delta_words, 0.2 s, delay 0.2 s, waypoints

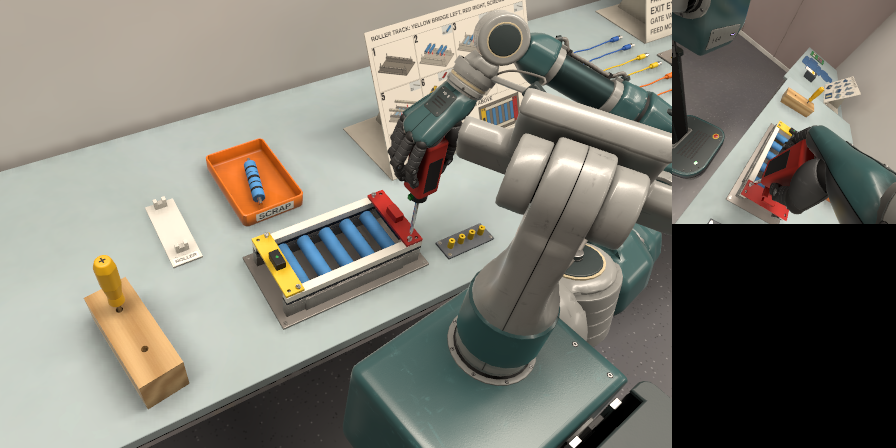R 177 628 663, 4 100 -2, -87 3 -49, 37, tips 15 24 124, 21 75 125, 4 76 125, -13 74 122, -27 74 110. Base. Camera 865, 4 75 66, 100 -6 0

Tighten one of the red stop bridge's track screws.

R near 2 tipaway 1 tipleft 1 close 16t498527491i499487498m500491497r501494498l500501500 B500500500
